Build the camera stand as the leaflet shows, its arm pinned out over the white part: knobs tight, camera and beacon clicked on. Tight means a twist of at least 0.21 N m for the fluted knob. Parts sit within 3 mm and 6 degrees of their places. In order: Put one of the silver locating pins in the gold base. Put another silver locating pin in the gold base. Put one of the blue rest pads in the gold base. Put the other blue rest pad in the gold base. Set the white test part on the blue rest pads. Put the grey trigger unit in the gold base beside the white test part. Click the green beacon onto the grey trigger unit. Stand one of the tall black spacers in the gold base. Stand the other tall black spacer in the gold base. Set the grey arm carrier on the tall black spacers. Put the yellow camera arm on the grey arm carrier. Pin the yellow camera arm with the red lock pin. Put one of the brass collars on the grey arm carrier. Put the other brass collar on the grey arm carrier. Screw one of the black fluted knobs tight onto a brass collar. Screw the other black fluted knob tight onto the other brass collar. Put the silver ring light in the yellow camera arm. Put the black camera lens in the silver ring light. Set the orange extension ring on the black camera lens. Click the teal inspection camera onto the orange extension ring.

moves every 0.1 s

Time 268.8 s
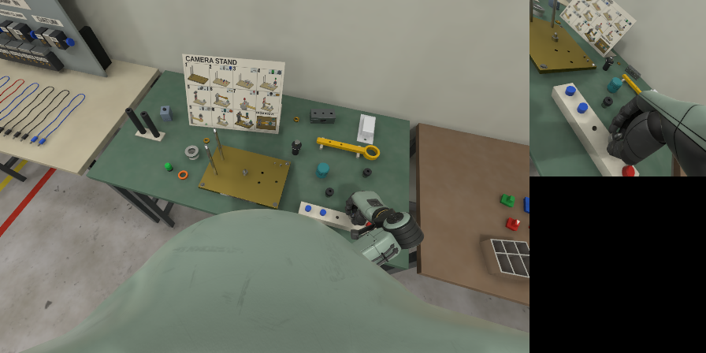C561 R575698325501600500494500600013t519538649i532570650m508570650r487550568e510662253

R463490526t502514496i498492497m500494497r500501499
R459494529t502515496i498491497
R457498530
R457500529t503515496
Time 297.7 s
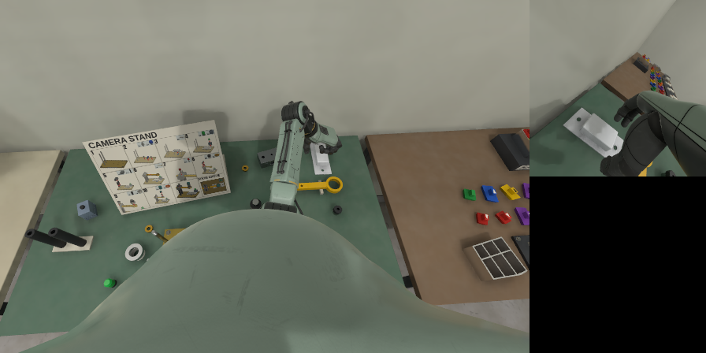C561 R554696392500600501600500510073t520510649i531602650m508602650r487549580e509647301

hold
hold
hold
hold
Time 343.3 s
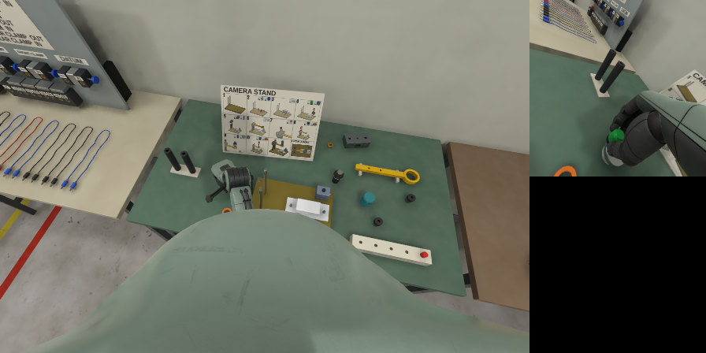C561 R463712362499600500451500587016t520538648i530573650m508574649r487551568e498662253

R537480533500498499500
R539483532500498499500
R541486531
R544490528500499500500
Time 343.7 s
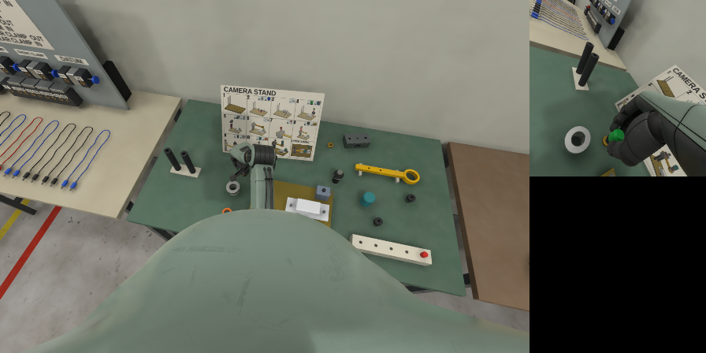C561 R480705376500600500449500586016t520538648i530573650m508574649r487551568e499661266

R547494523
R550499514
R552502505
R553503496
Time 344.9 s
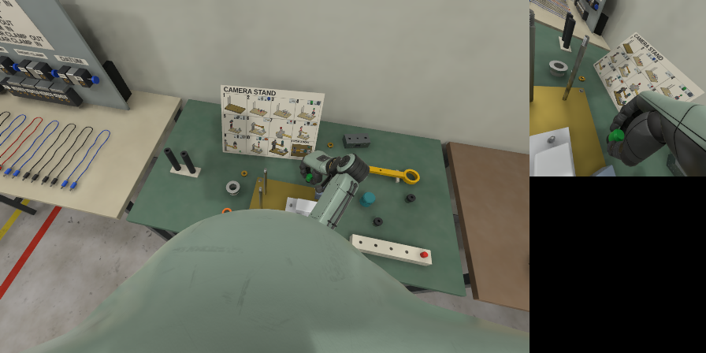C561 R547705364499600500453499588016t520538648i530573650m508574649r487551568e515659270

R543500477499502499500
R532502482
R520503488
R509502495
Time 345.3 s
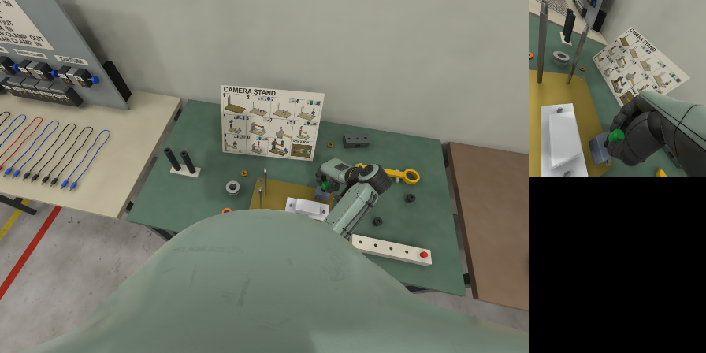C561 R559706356500600500454500589016t520538648i530573650m508574649r487551568e520658269

hold
hold
hold
hold
hold
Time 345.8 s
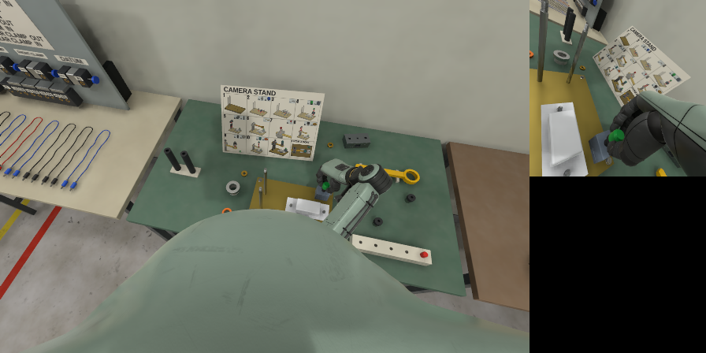C561 R559706356500600500454500589016t520538648i530573650m508574649r487551568e520658269

hold
R500501500
R500503500501500501500
R501505500
R501506500
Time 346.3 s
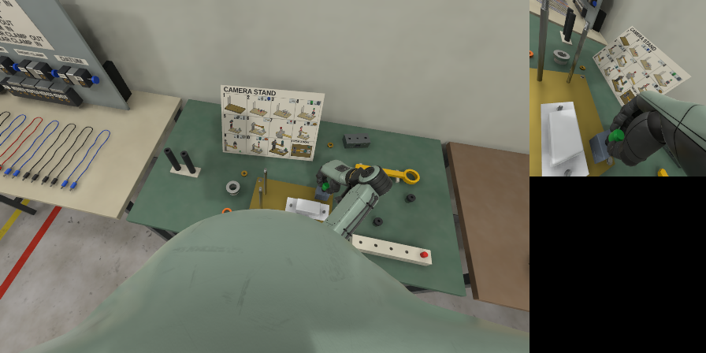C561 R559707356499600500454499589016t520538648i530573650m508574649r487551568e520658269

R500505500501500501500
R500505500
R500506500
R500505500
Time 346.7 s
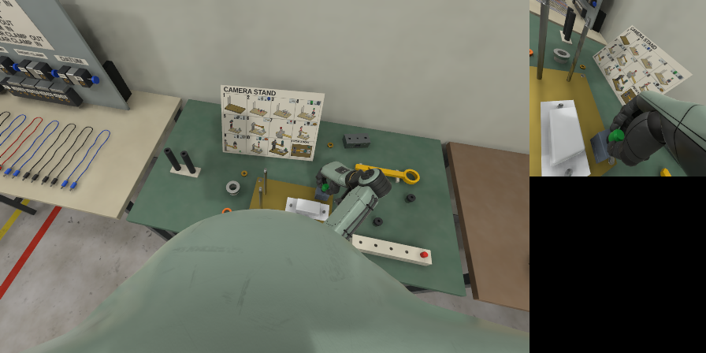C561 R560710357498600501454498589016t520538648i530573650m508574649r487551568e520658269

R499505500
R500506500
R500504500
R500500500
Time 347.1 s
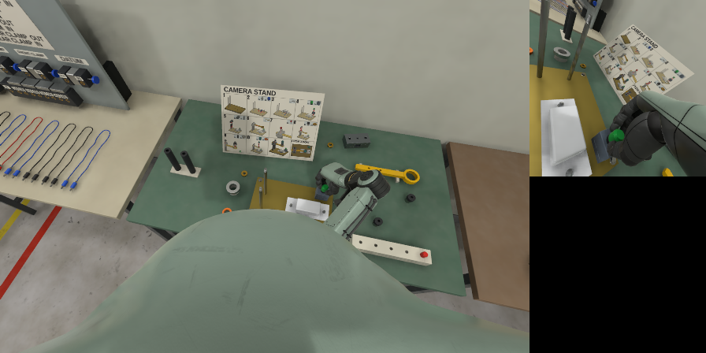C561 R560711357498600501454498589016t520538648i530573650m508574649r487551568e520658269

hold
hold
hold
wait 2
R500499500t501517495i499491497m500491497
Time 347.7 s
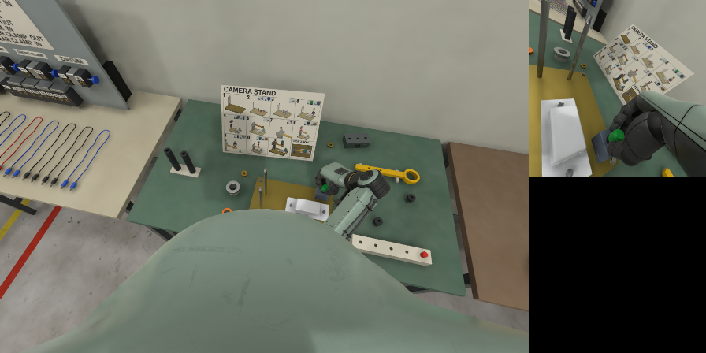C561 R559711357498600501454498589016t520538648i530573650m508574649r487551568e520658269

Rt500507498i500496499m500496499
R500499500t500499500i499500500m500500499
Ri499501500m500501500
hold
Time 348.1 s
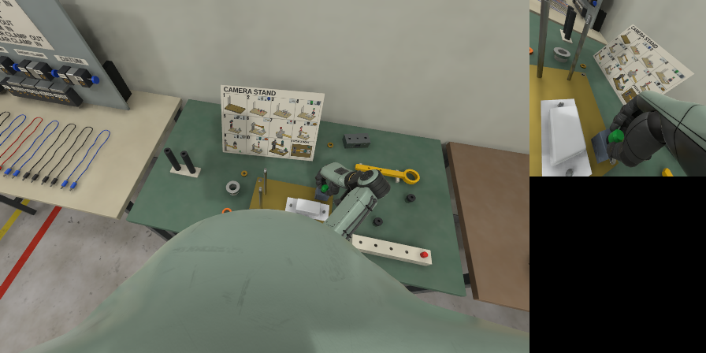C561 R559711357498600501454498589020t520536649i530574650m508575650r487551568e520658269

Rt500500499i500501500m500501500
Rt500498500i500502500m500502500
Rt500494500i500507500m500506500r500499502
Rt500491501i500510500m500509500r500498506
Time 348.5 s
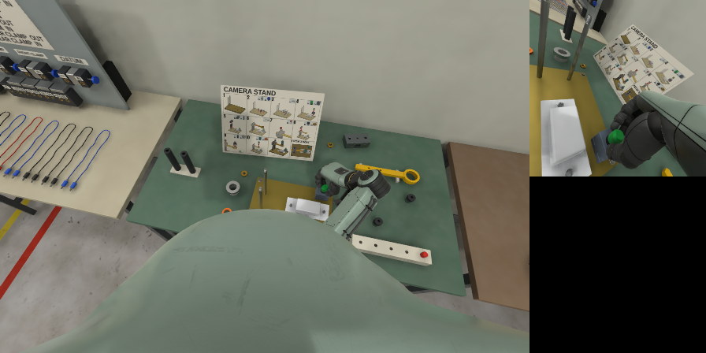C561 R559711357498600501454498589029t519532649i530580650m508580650r487551569e520658269

Rt500494500i500507500m500507500r500497508
Rr500498507
R500498500t500501500i500499500m501500500r500500505
R500488500t500497500i500503500m500503500r500500503
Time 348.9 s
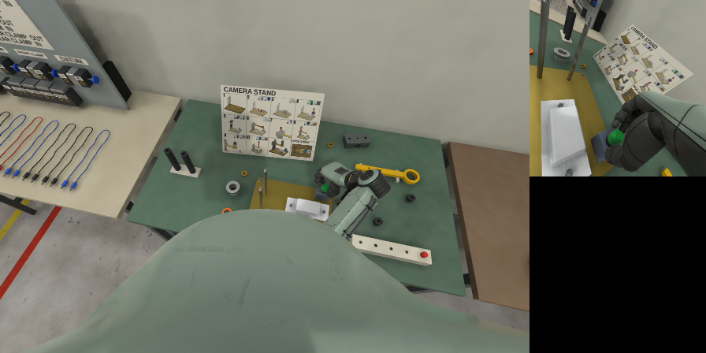C561 R559710356498600501454498589037t519528649i530584650m509585650r487548578e520658269

R497479501t500494500i500506500m500506500r500500502
R484476508t500493500i500507500m500507500
R469477515m500504500r500500501
R458482519499501500500
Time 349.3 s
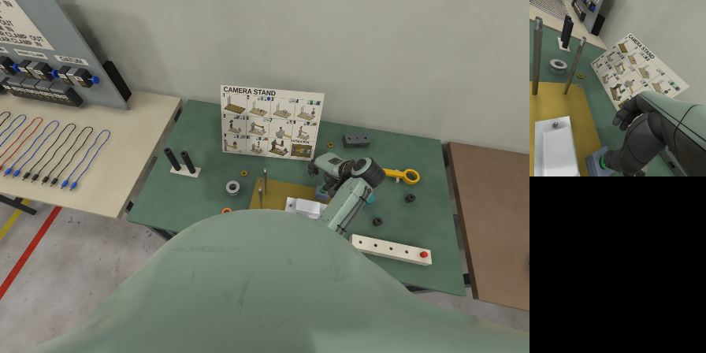C561 R550700361499600501454498589051t519521649i530591650m508591650r487548579e518658269

R452487521
R451490520
R451491520501501501500
R451491519
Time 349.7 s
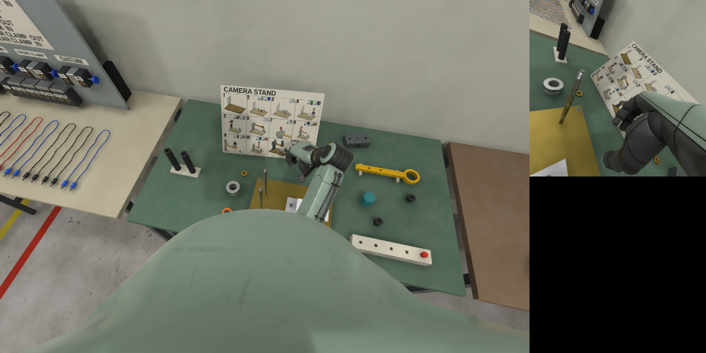C561 R528695370499600500455499589052t519521649i530592650m508592650r487548580e511659270

R450492518500501500500
R449493517500501500500
R448493515
R448493514501501501500
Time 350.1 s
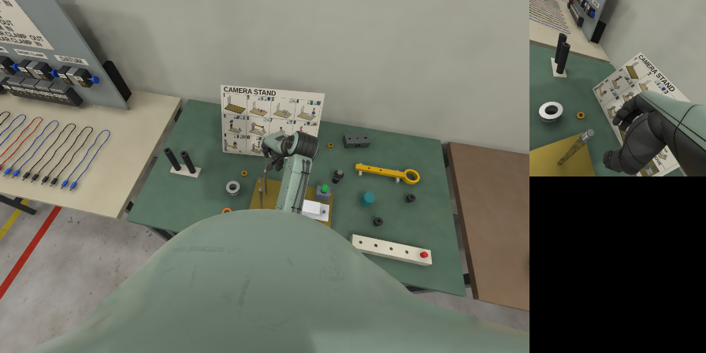C561 R506692377499600500457500590052t519521649i530592650m508592650r487548580e506659272

R448494512501502501500
R448494511501502500500
R447495510500502500500
R447495509500502501500
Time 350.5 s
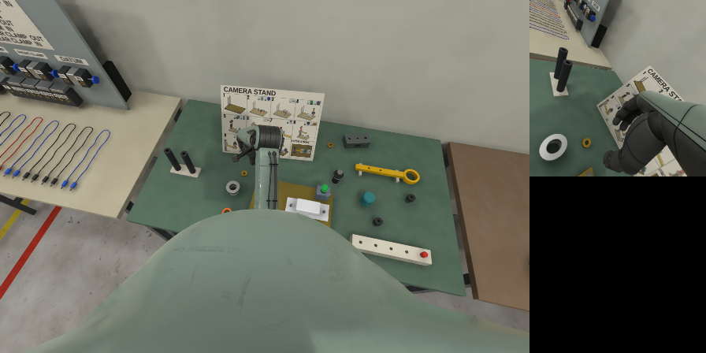C561 R482690382500600500460500592052t519521649i530592650m508592650r487548580e500659274

R447495507501502501500
R447496506501503500500
R446496505500503500500
R446495505500502501500
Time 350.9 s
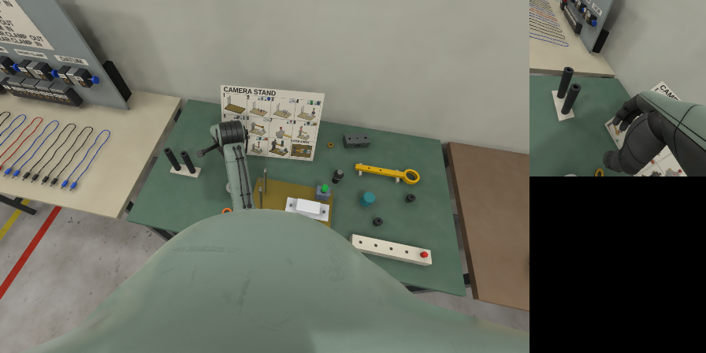C561 R458688385500600500464500593052t519521649i530592650m508592650r487548580e493657278

R447496505501502501500
R447496505501503500500
R447496504500503500500
R448497504500502501500
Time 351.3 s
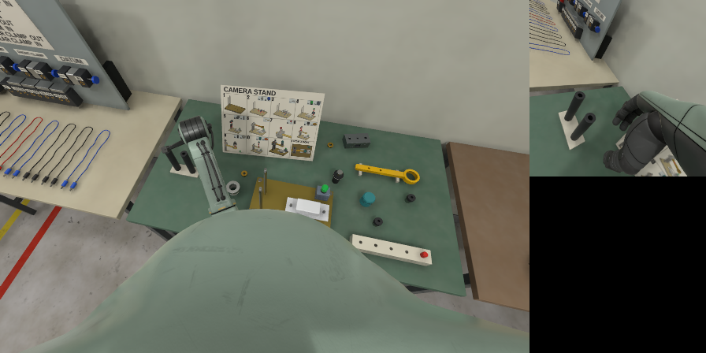C561 R435686387500600500468500595052t519521649i530592650m508592650r487548580e484654284

R451499504500502501500
R463502503500502500500
R477503501
R490502500
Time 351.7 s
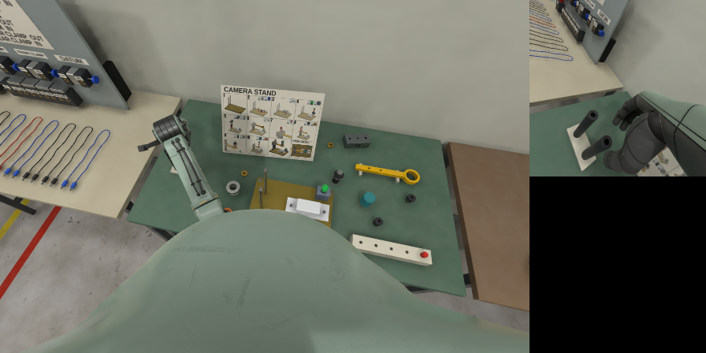C561 R421687388500600499470501595052t519521649i530592650m508592650r487548580e476651288

R498500500
hold
hold
hold
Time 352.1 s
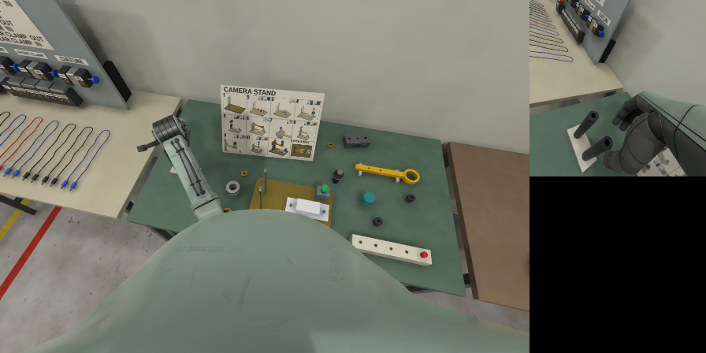C561 R420687388500600500470500595052t519521649i530592650m508592650r487548580e475650288

hold
hold
R500507500t500503500i500498500m500498500
R500514500t500507500i500494500m500495500
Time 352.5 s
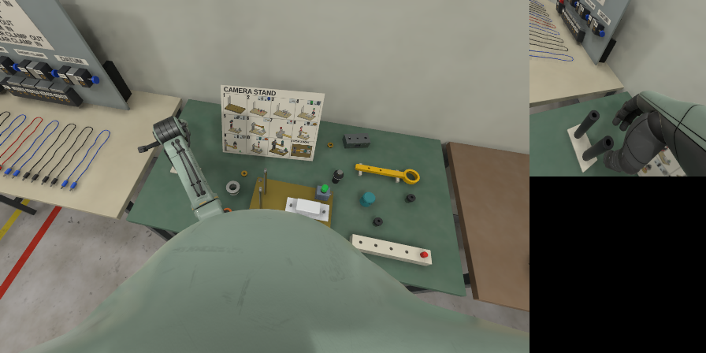C561 R420689388500600500470500595049t519522649i530590650m508590650r487548580e476651288

R500520499t500506500m500495500
R500522499501501500500t500505500i500494500m500495500
R500520499t500504500i500494500m500495500
R500514500t500504500i500494500m500495500
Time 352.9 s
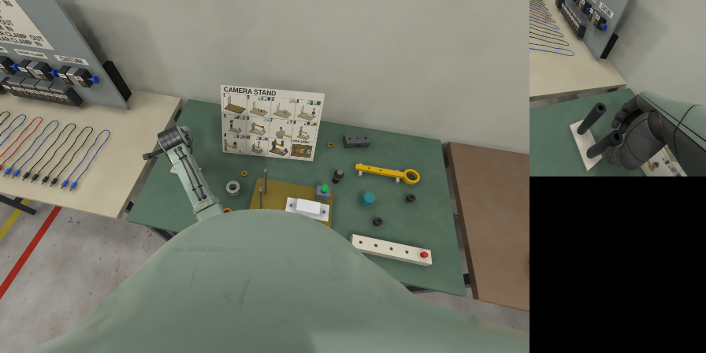C561 R420698388500600500471500596035t520529649i530582650m508583650r487548580e476652287

R500507500t500504500i500494500m500495500
Rt500504500i500494500m500495500
Rt500504500i500494500m500495500
Rt500505500i500494500m500495500
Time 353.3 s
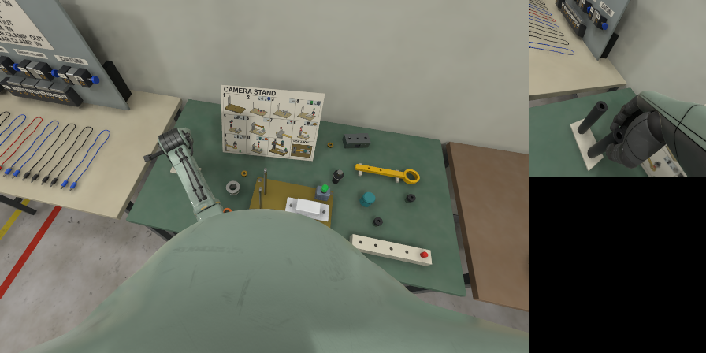C561 R420699388500600500471500596024t520533649i531575651m508577650r487548580e476652286

Rt500505500i500496500m500495500
Rt500499500i500499500m500495500
Rt500505499i500496499m500498499
Rt501513497i499493498m500496498r500500497
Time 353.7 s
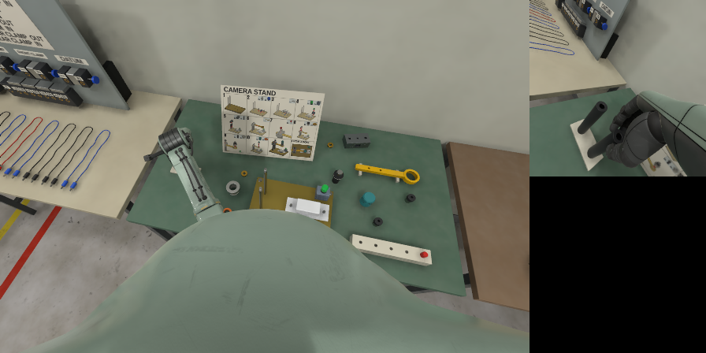C561 R420699388500600500471500596021t519533649i531573651m508574650r487548580e476652286

Rt501516496i499492498r500500496
Ri499492497m500495497
Rt501514496i499491497m499493497r500500496
Rt502514496i498491497
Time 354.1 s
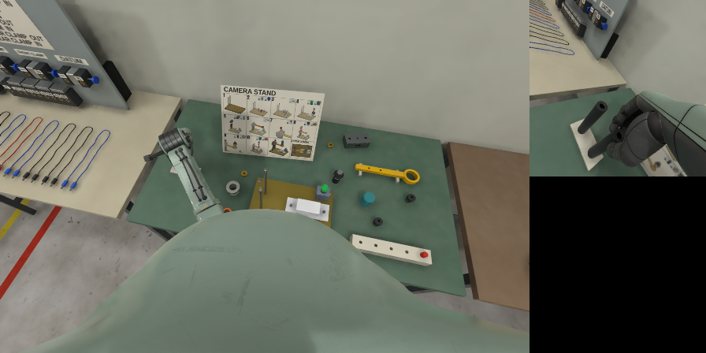C561 R420699388500600500471500596019t519535649i532572650m508575650r487548574e477652286

Rt502515496r500500497
Rr500501497
Rr500501497
Rt502516496r500501497
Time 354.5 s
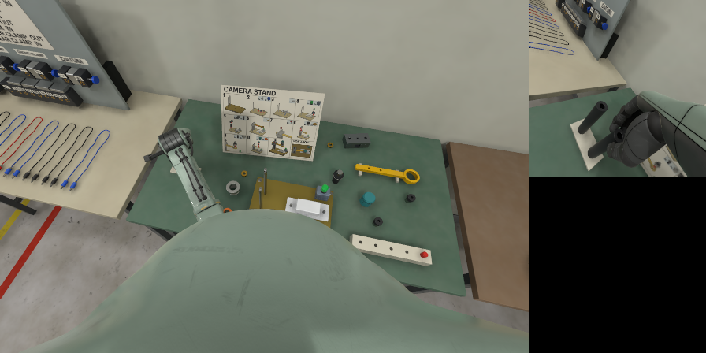C561 R420699388500600500471500596019t519535649i531572650m508574650r487549570e477652286

R500498500i498491497r500501497
R500490500t502517495m500492497
R500482500i498490497r500502499
R500477500t503517495r500502499
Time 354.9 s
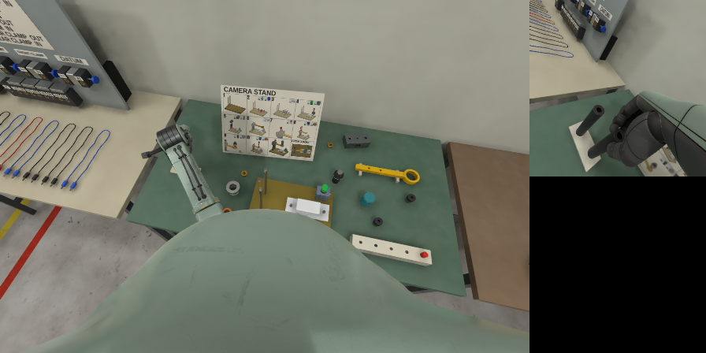C561 R420694388500600501471499596019t519536649i531573650m508574650r487551568e476652286

R503475500t503518495
R515475499t503519495i498489497m500491497
R529476498499501500500
R540477497499503500500
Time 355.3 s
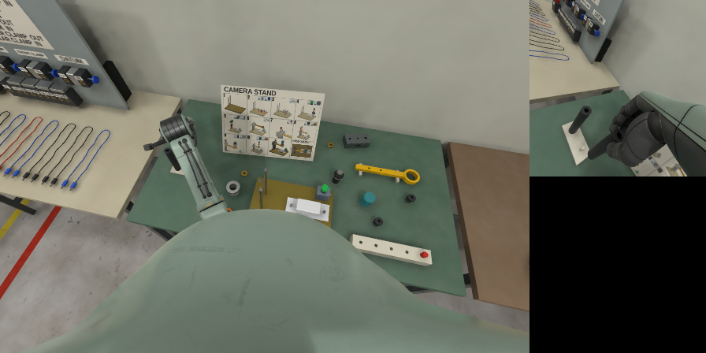C561 R429683387499600500472500596019t520536649i531572651m508574650r487552567e479652287

R546478497500503500500
R548479497500503499500
R548479497499503499500
R548479497499503500500
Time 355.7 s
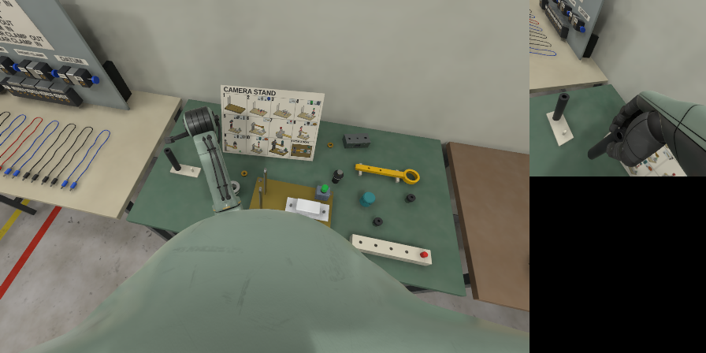C561 R450673386500600501476499597018t520536649i531572651m508574650r487552567e486654284

R548480497499503500500
R548479497499503499500
R547478496499503499500
R546479497499503499500
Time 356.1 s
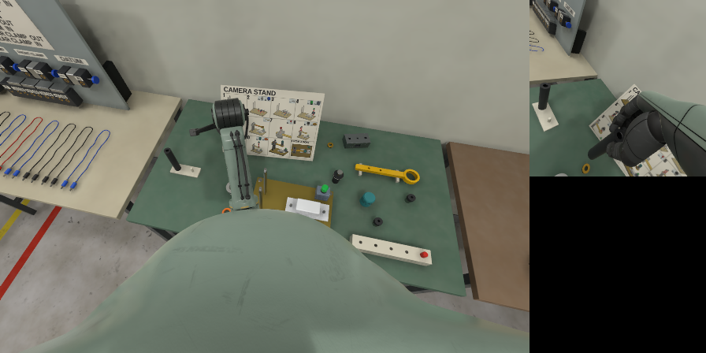C561 R470664384499600501480499598018t520536649i531572651m508574650r487552567e492655284

R543480498
R533485498500502500500
R521490499
R510495499499501499500
